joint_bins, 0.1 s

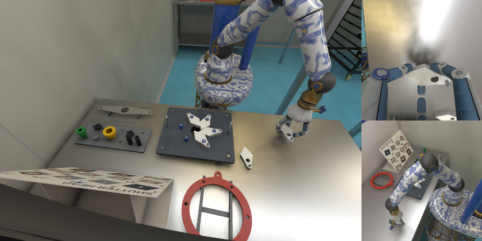R joints -45 33 2 107 -1 39 62, 371 324 40, 0 0 -100, 97 -26 0, 47, tips 0 -30 146, 26 14 146, -29 16 146. Torso joints 559. Base. Camera 920 -62 620, -67 -12 -73, -17 99 -1

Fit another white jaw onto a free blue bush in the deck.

134 117 125 137 132 129 129 57 128 128 128 128 128 128 128 128 128 128 128 128 128
